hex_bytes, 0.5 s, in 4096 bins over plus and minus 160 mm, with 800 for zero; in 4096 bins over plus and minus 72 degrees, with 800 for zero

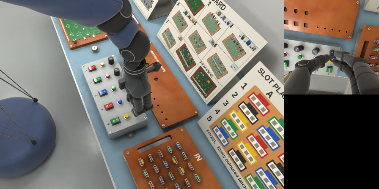R -16 673 417, 0 100 0, 49 0 -87, 10, tips 0 -16 176, 15 16 177, -15 16 178. Base. Camera 779, 1 83 56, 100 -1 0

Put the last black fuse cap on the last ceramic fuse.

7FE80280A800800800FFF800800800800800800800800800800800800
